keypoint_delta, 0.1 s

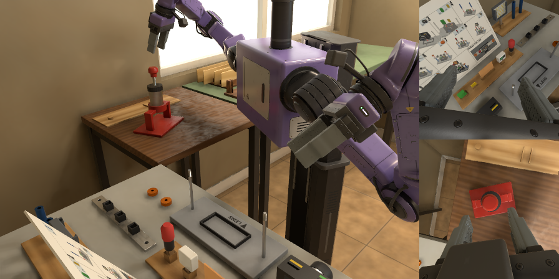R -205 255 1289, -34 93 16, 42 0 91, 56. L 140 283 514, -79 60 -12, 10 32 94, 94. Base. Camera 577, -2 44 90, 100 4 0

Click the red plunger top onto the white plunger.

R501496500 L500500500 B500500500
